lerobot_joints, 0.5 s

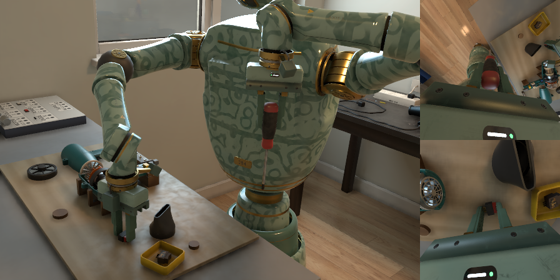R joints 100 7 -115 65 -102 80 -149, 573 -51 29, 0 0 -100, -3 100 0, 29. L joints 132 48 -95 128 155 -112 146, 359 176 291, 0 0 -100, 50 -86 0, 29. Torso joints 277. Base. Camera 1124 563 586, -76 -53 -37, -59 81 4
{"right_j1.pos": 100.0, "right_j2.pos": 7.2, "right_j3.pos": -115.2, "right_j4.pos": 64.8, "right_j5.pos": -101.5, "right_j6.pos": 79.6, "right_j7.pos": -148.9, "right_grip.pos": 26, "left_j1.pos": 132.4, "left_j2.pos": 47.9, "left_j3.pos": -95.5, "left_j4.pos": 127.6, "left_j5.pos": 154.9, "left_j6.pos": -111.8, "left_j7.pos": 145.8, "left_grip.pos": 26, "t1.pos": 276.9, "forward.pos": 0.0, "left.pos": 0.0, "turn_left.pos": 0.0}

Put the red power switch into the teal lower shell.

{"right_j1.pos": 103.2, "right_j2.pos": 8.1, "right_j3.pos": -114.6, "right_j4.pos": 67.2, "right_j5.pos": -100.7, "right_j6.pos": 81.9, "right_j7.pos": -149.1, "right_grip.pos": 21, "left_j1.pos": 132.4, "left_j2.pos": 47.9, "left_j3.pos": -95.5, "left_j4.pos": 127.6, "left_j5.pos": 155.0, "left_j6.pos": -111.9, "left_j7.pos": 145.8, "left_grip.pos": 1, "t1.pos": 276.9, "forward.pos": -0.1, "left.pos": -0.1, "turn_left.pos": 0.0}
